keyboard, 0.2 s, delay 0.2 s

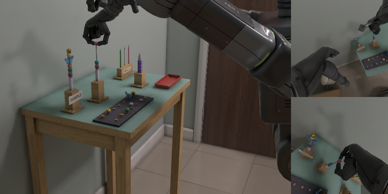R -175 305 1301, 0 100 0, -91 0 42, 5, tips 18 32 107, 19 59 108, 7 44 66, -10 41 59, -22 41 53. L -83 130 1015, 0 100 0, 97 0 -26, 96, tips 15 12 123, 21 -106 124, 4 -106 125, -13 -107 122, -28 -104 102. Camera 507, 0 36 93, 100 -1 0

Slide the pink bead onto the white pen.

R> f2 x4
